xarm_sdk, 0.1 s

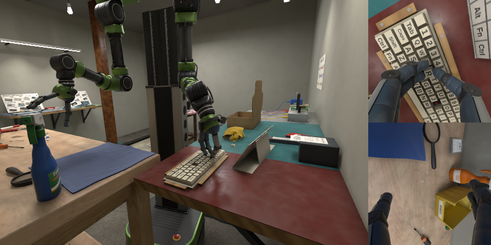R 473 -263 195, 64 -7 -77, 76 -8 64, 126, tips 0 -75 146, 12 74 147, -12 74 147. L 342 382 39, -11 1 -99, 67 74 -7, 9, tips 0 14 145, 12 -10 146, -12 -14 147. Base. Camera 978 506 296, -92 -33 -21, -33 94 -4
right.set_servo_cartesian([472.7, -262.5, 194.9, 140.3, 0.0, 83.7])
right.set_gripper_position(850)
right.move_thumb(0.0, -74.9, 145.6)
right.move_index(11.5, 73.7, 146.7)
right.move_middle(-11.5, 73.7, 146.7)
left.set_servo_cartesian([341.7, 381.7, 38.8, -176.2, -5.2, 137.8])
left.set_gripper_position(59)
left.move_thumb(0.0, 13.9, 145.0)
left.move_index(11.5, -9.7, 145.8)
left.move_middle(-11.5, -14.2, 147.2)
base.move(0.0, 0.0, 0.0)

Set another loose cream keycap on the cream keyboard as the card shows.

right.set_servo_cartesian([472.7, -262.4, 195.1, 140.2, -0.1, 83.7])
right.move_index(11.5, 73.6, 146.8)
right.move_middle(-11.5, 73.6, 146.8)
left.set_servo_cartesian([341.8, 382.0, 38.1, -176.1, -5.2, 137.7])
left.set_gripper_position(94)
left.move_thumb(0.0, 18.0, 145.5)
left.move_index(11.5, -11.8, 145.8)
left.move_middle(-11.5, -16.0, 147.3)
